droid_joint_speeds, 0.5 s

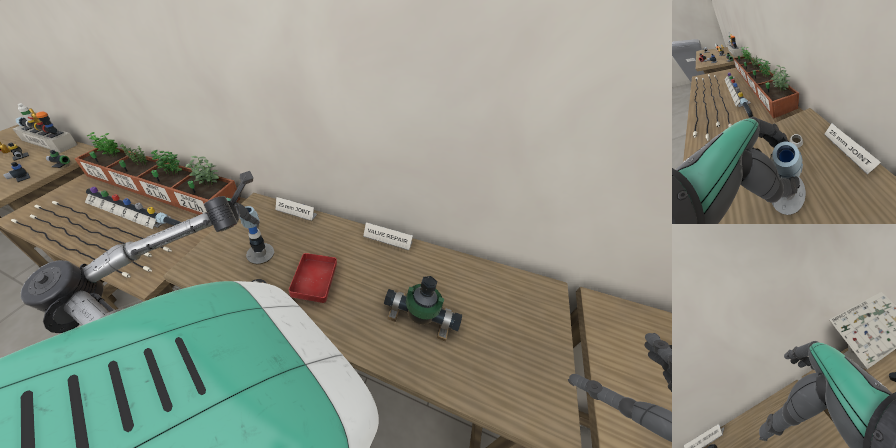R joints 6 45 52 138 -105 67 -114, 441 -331 315, 61 70 -37, 79 -54 28, 96, tips 15 -12 123, 21 106 124, 4 106 125, -13 107 122, -28 104 102. L joints 104 103 -81 132 49 -90 126, 448 481 164, 56 0 -83, -3 -100 -1, 42, tips 15 -17 124, 24 -73 125, 7 -75 125, -10 -42 56, -22 -41 51. Torso joints 193. Base. Camera 80 -144 748, 57 46 -68, 60 -80 -4

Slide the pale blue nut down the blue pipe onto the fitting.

[0.00, 0.00, 0.00, 0.00, 0.00, 0.00, 0.00, 0.00, 0.000, 0.000, 0.000, 0.000, 0.000, 0.000, 0.000, 0.000, 0.000, 0.000, 0.000, 0.000, 0.000, 0.000, 0.000, -0.09, 0.02, -0.08, 0.02, -0.09, 0.10, 0.09, 0.72, 0.003, 0.001, 0.000, 0.000, 0.000, 0.000, 0.000, 0.000, 0.000, 0.000, 0.000, 0.000, -0.001, -0.004, -0.001, 0.000, 0.000, 0.000, 0.000]
